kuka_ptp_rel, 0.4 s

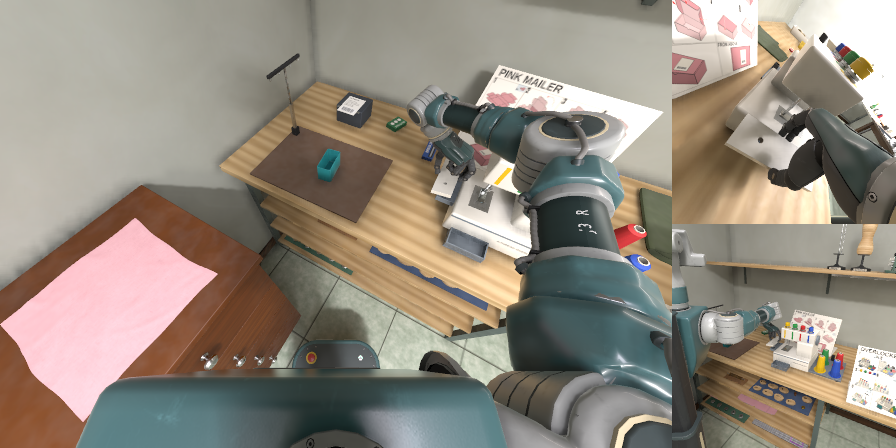R joints 88 30 -112 53 75 -108 142, 604 -349 117, -8 -13 -99, -49 -86 15, 51, tips 15 12 124, 23 78 125, 6 78 126, -10 43 56, -22 42 51. Torso joints 714. Base. Head 0 59. Camera 123 -4 620, 51 0 -86, 0 -100 0

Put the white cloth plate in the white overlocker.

PTP_REL {A1 -0.17, A2 0.43, A3 -0.01, A4 0.44, A5 -0.13, A6 0.21, A7 0.16}
GRIP(36.3)
